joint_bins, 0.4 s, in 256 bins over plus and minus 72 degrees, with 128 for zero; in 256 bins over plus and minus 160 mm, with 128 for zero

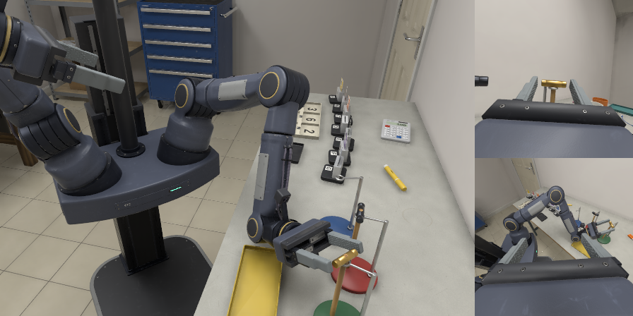R joints 10 7 16 79 38 95 98, 392 -110 460, -11 86 -50, 99 9 -7, 110. L joints 4 67 5 91 -10 -92 157, 692 164 176, 90 5 43, 5 -100 0, 65. Torso joints 478. Camera 967 -207 643, -72 43 -54, 51 86 0

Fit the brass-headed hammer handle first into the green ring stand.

128 128 128 128 128 128 128 255 128 127 128 131 128 127 127 169 128
